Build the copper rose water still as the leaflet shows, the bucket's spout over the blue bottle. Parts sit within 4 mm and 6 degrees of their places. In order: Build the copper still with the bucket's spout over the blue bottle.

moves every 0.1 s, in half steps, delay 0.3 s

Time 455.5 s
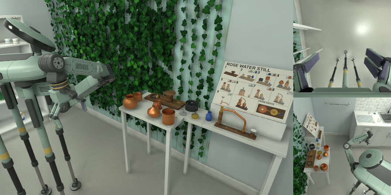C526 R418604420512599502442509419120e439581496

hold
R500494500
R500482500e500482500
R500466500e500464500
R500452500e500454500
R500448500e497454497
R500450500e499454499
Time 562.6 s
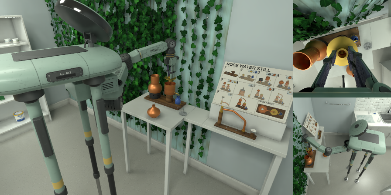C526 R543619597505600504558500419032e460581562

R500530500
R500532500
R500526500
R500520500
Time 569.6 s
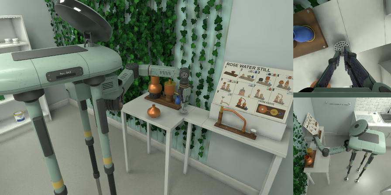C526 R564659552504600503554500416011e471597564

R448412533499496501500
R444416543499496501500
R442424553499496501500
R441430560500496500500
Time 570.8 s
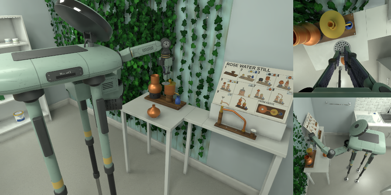C526 R531613580504600502561499421011e443577561

R456480597501496501500
R463486598501496501500
R477500592501496501500
R492514576
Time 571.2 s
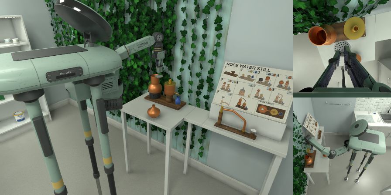C526 R519606598504600502564499423011e440576560

R503524554
R507526527
R506518508
hold
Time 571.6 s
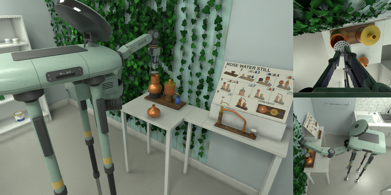C526 R513605617504600501566498425011e447577561

hold
hold
hold
hold
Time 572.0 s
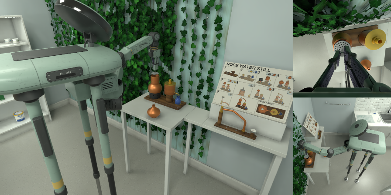C526 R514609621504600503566500425011e449579561

hold
R500510500
R501518499503500500500
R500522500
R500520500
R500522500
R500524500
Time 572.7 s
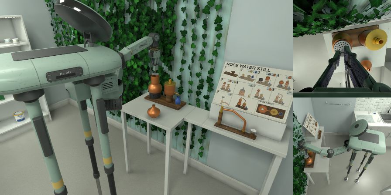C526 R514611621504600503566500425011e448579562

R500530500
R500532500
R500534500
R500532500
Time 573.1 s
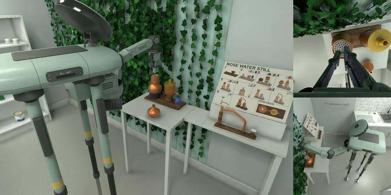C526 R514616621504600504566501425011e446582563

R500528500
R500520500
R500510500
R500504500
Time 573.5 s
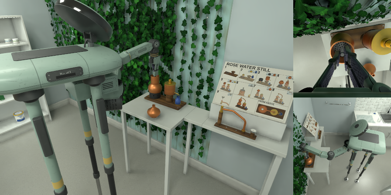C526 R514623621504600504566501425011e444585564

hold
hold
R500500500500500500510
R500500500500500500506
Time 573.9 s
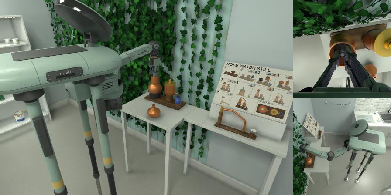C526 R514626621504600504566500425011e443586564

hold
hold
R500492500
R500478500
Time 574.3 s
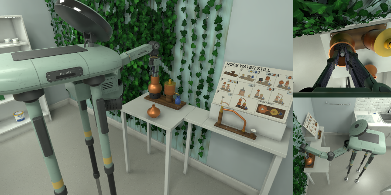C526 R514626621504600504566500425017e443586564

R499464496
R496456490500502497500
R491460475501508493500
R485476449503514489500e435504495
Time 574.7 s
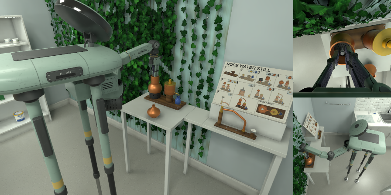C526 R514623621504600504566500425017e443585564

R480494429503520483517
R475508420503524480500
R475514417503528477500
R480518424503530477500
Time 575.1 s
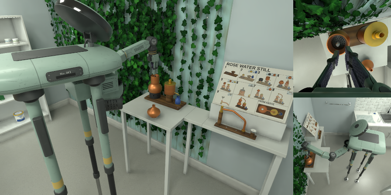C526 R512616613510599505560498420017e437583562

R482522427503530475500
R482522429503530475500
R481522431501530476500
R484524434503530477500
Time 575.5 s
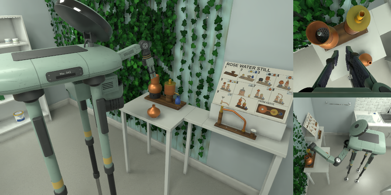C526 R507619596527596506542493409024e415591559

R485526435503528477500
R487526434504528476500
R485528432503530475500
R487530431503530477500
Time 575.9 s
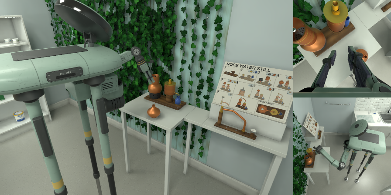C526 R504624581545590501520492402034e400605553

R488536429503530477500
R488540427503530477500
R491548424503528477500
R497554429503524480500
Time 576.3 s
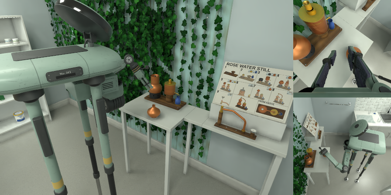C526 R501630566559581494497494400034e391622546

R505550446503518486500
R511538472501510493500
R511526489
hold
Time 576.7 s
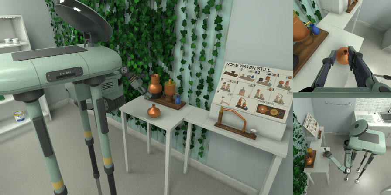C526 R500640551569571484478499402034e386643535

hold
R500500500
hold
hold
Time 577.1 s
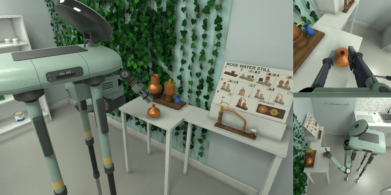C526 R502645548570569482475500403034e387649532

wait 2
R507514499500502500500
R514526497
R520534497
R520534494
R517532494
R513524496500500500500
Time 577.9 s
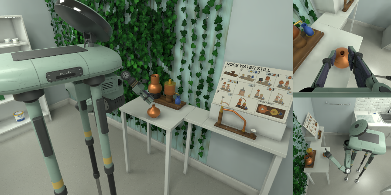C526 R503648548569570481474500403034e388651532

R507512499
hold
R500500500
R500500500500500500479
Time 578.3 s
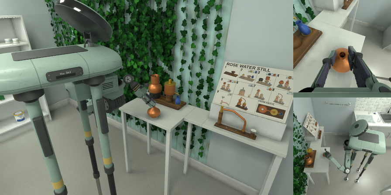C526 R507654547570569481474500403034e390654531

hold
hold
hold
hold
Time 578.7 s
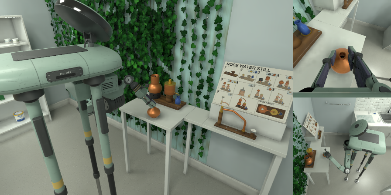C526 R508655547570569481474500403033e390655531

hold
hold
hold
R500498500
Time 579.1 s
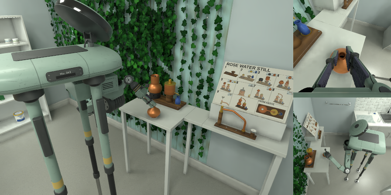C526 R508655547570569481474500403021e390655531

R500492500
R500486500
R500482500
R500484500
R500488500
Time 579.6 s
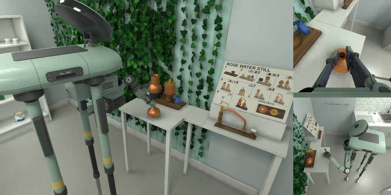C526 R508654547570569481474500403021e390654532

hold
hold
hold
R499484501
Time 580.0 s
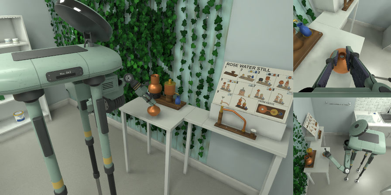C526 R508651547569569481474500403021e390652533

R499464501500496500500
R500440508500488500500
R503422517500482500500
R505410532500476500500
R505406547500470497500
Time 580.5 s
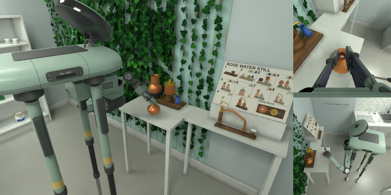C526 R507647547570570482475500403021e390650535

R506410559500464497500
R508414566501462499500
R508422572501462499500
R509432573501462499500
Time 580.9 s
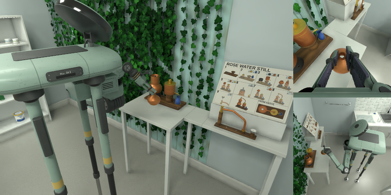C526 R508629554571570494493499400021e390635542

R508438578501460499500
R506442582501460499500
R508448583500462500500
R508452589500462500500
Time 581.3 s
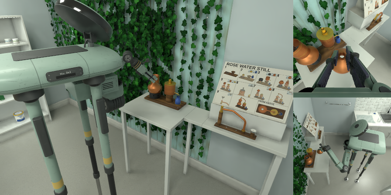C526 R509612569570570515521500402021e391618547

R508456592501462499500
R507458599501462499500
R508462606501462499500
R509474605501466501500
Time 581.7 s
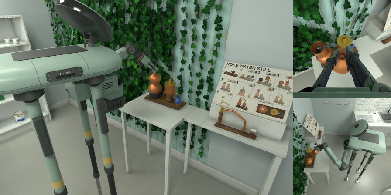C526 R511601587563570534548499412021e396603550

R508490592501474501500
R506508571501482499500
R502522544501488499500
R500530520
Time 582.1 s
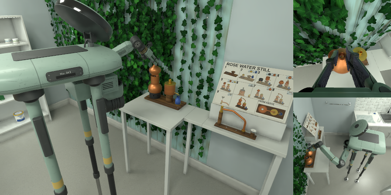C526 R513593609552570549569499428021e405592554

R500522506501498501500
R499508501
hold
hold
